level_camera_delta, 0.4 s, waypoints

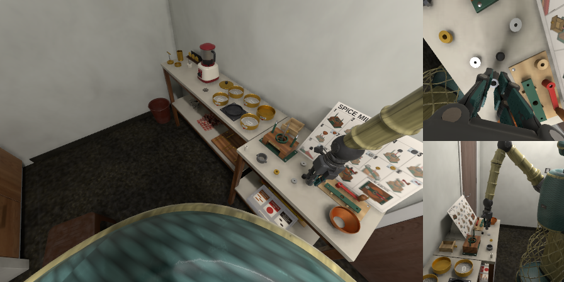R 449 655 329, 0 100 1, 99 1 -13, 14. Camera 730, 0 77 64, 100 0 0

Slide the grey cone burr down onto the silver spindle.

R467400611500470500486
